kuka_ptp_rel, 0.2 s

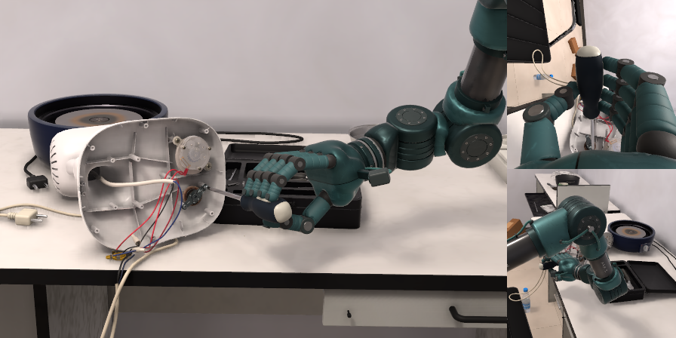R joints -9 62 100 -83 24 -65, 426 372 116, -49 84 -24, 5 30 95, 24, tips 0 -23 144, 35 19 147, 12 20 146, -12 18 146, -35 16 146. Camera -571 403 510, 94 -1 -33, 0 -100 2

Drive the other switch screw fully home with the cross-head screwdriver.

PTP_REL {A1 -0.63, A2 -2.20, A3 0.34, A4 2.92, A5 1.45, A6 0.33}
GRIP(9.2)
